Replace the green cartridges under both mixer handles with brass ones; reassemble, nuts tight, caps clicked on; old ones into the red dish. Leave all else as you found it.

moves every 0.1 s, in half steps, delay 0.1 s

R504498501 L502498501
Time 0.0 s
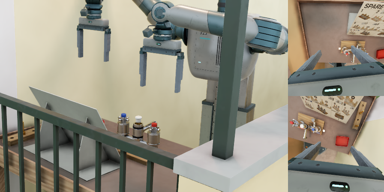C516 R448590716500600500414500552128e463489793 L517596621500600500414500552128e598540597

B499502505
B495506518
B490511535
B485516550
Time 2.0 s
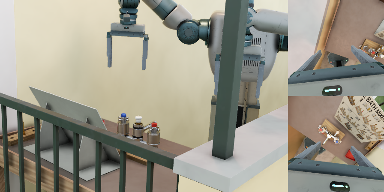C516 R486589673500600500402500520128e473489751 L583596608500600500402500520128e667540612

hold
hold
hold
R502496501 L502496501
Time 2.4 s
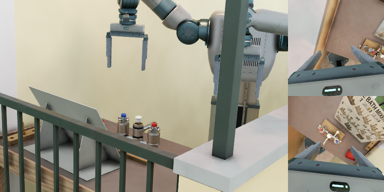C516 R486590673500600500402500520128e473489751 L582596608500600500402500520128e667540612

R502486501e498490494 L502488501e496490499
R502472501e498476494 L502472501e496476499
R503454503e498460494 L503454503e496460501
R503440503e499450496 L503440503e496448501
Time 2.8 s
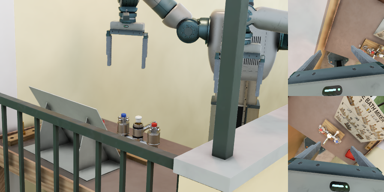C516 R486587673500600500402500520128e473488751 L582593608500600500402500520128e667538612

R503434503e501446496 L503434503e496442501
R502438501e501446496 L502438501e496446501
R502444501e500448494 L502446501e496450499
R502448501e498450492 L502450501e496452499
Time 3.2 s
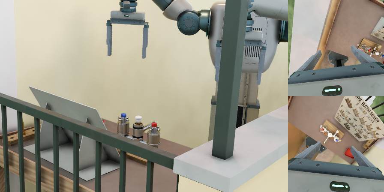C516 R486578673500600500402500520128e473479752 L582584608500600500402500520128e666529613

R502446501e498448492 L502448501e496450499
R502446501e498448492 L503446503e498448499
R503444503e498448492 L503444503e498448501
R503444503e498448492 L503444503e498448501
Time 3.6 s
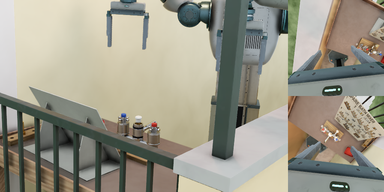C516 R486568673500600500402500520128e473470752 L582574608500600500402500520128e666520613

R503450503e497448490 L502450501e498452499
R502462501e495454489 L502462501e498462499
hold
hold
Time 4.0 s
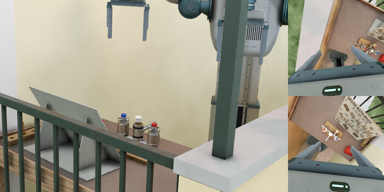C516 R486560673500600500402500520128e473461752 L582566608500600500402500520128e666511612

hold
hold
hold
hold
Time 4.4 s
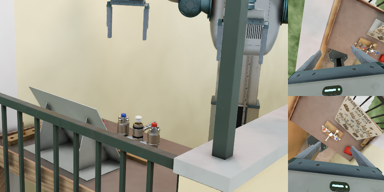C516 R485560673500600500402500520128e472460751 L582566608500600500402500520128e666510612

hold
hold
R499498504500502500500
R493500506500504500500
R486504510498506499500e485522512
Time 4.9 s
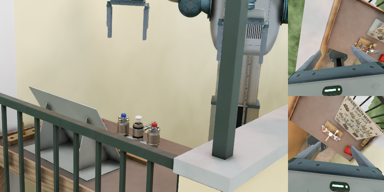C516 R485560673500600500402500520128e472459751 L582566608500600500402500520128e667510612

R479506514497510497500e477534523
R473510516495512497500e469546531
R468516519495514495500e469552531
R466524520497516495500e464562535
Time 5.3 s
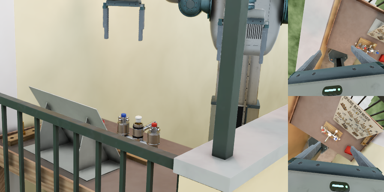C516 R481561675502600498403502526128e469464756 L582566608500600500402500520128e666510612

R464530520497518495500e460574536
R463538518496518493500e457586534
R467546517498518492500e455598531
R470556512497518490500e455606525
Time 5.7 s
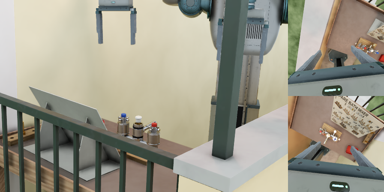C516 R475566678505600495406507534128e463476763 L582566608500600500402500520128e667510612

R477562506499518490500e456616512
R485570500499516490500e458622505
R495574491502512491500e459630493
R505578480502510491500e462634475 L504498501
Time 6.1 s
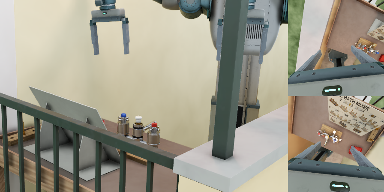C516 R470579679512599493412514545128e456495767 L582566608500600500402500520128e667510612

R514578469502508493500e466634459
R524578458502504493500e471632446
R531572448505502495500
R540566440
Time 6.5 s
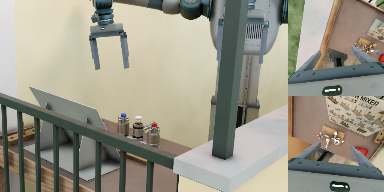C516 R472592673517598494415518549128e450516763 L582566608500600500402500520128e667510612

R544560434504498501500e489606406
R547550429503494503500e496590402
R550540426503492505500e502576392
R552532424504492507500e507560386
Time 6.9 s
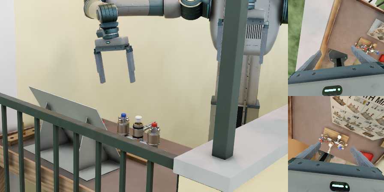C516 R479603662517598497414517548128e448535749 L582566608500600500402500520128e667510612

R552524426503492510500e511550389
R549514429501492512500e515540394
R546506432500492515500e518528398
R541502437500492515500e519518404
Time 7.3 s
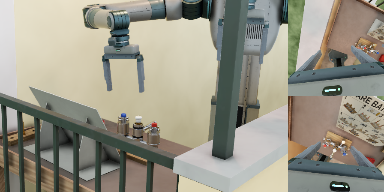C516 R486607650513599500411512544128e449544730 L582566608500600500402500520128e667510612

R537498444499492513500e520512414
R534494451499492513500e519506424
R528492459499494511500e518502435
R522492467498496509500e515500448
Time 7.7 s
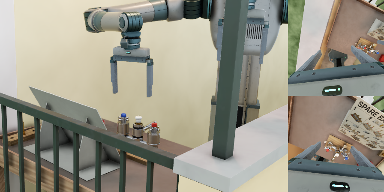C516 R493607639504600501408504540128e452546716 L582566608500600500402500520128e667510612

R517492477498498507500e512500461
R511494487499498504500
R507496494
hold
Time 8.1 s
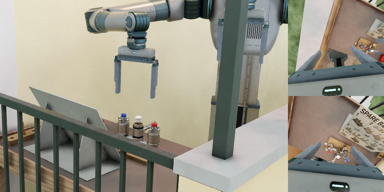C516 R496606634500600500408500538128e454546709 L582566608500600500402500520128e667510612

hold
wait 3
R505494505
hold
hold
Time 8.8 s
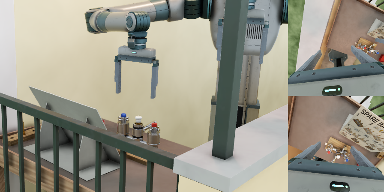C516 R496606634500600500407500538128e455546708 L582566608500600500402500520128e667510612

hold
hold
B499500498
B496502488
B491504471
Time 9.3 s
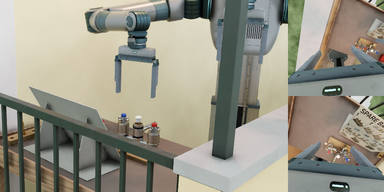C516 R496606635500600500408500538128e454546709 L582566608500600500402500520128e666510612

R503496505 B486506454
B483507442
B480509435
B480509435
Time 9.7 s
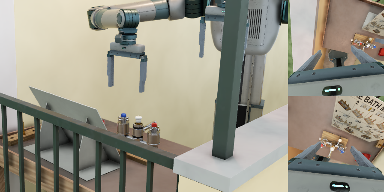C516 R485606659500600500414500551128e454546734 L566566620500600500406500534128e653510612

B482508440
B486506451
B490504467
B496502485
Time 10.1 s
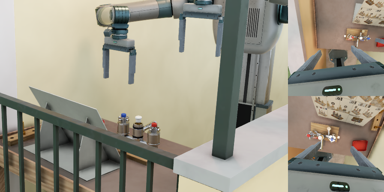C516 R478606687500600500423500563128e460546769 L552566636500600500412500548128e634510614

hold
hold
hold
hold
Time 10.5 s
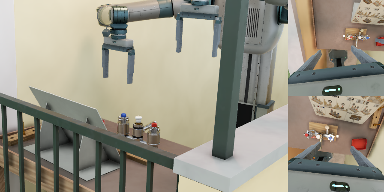C516 R476606690501600500424500565128e461546773 L549566637500600500413500550128e631510615

hold
hold
hold
hold
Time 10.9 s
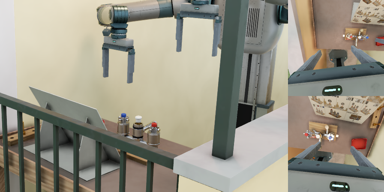C516 R477606691500600500424500565128e461546774 L550566638500600500414500550128e631510615

R507510496500500500460 L497510503500502500460
R512522492500500500460 L488526509500506500460
R521548486501500502460 L474552519501508502460
R527570478501500502460 L461576525501508502460
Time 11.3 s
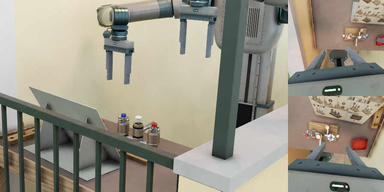C516 R478608690500600500424500565085e461546773 L548569638500600500414500552088e630511615

R534588472500498500472 L450596530500506500462
R535590470 L443608534500506500500
R529574476 L441610535500508500500
R522550484 L443612536499508502500
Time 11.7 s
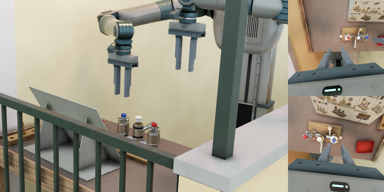C516 R482623685500600501424500565042e463553768 L539585643501600501417500555041e622520618

R514524492 L443610536499508502500
L443610536499508502500
L442610537501508502500
L442610537501508502500
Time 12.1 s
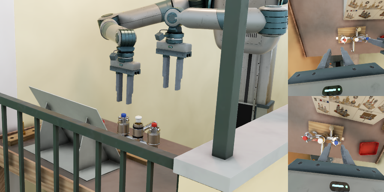C516 R484628683500600500424500565042e464557766 L529605649501600500419500559041e611532624

L443606534499508502500
L448598531499508502500
L459578526499506502500
L474554517499506502500
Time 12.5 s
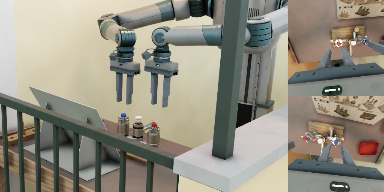C516 R484628683500600500424500565042e464557766 L519623655501600501422500563041e602543632

L488528509
hold
hold
L502498501500500500500
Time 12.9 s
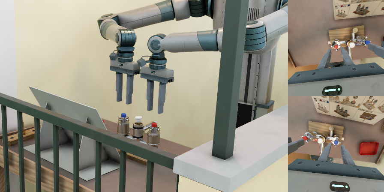C516 R484628683500600500424500565042e464557766 L516628656500600500424500565041e598547636

hold
hold
hold
hold
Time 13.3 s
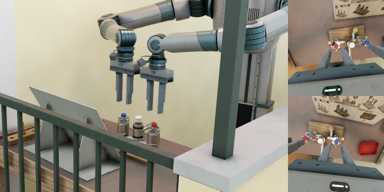C516 R484628683500600500424500565042e464557766 L516628656500600500424500565041e598547636

hold
L506496500
L507494502
hold
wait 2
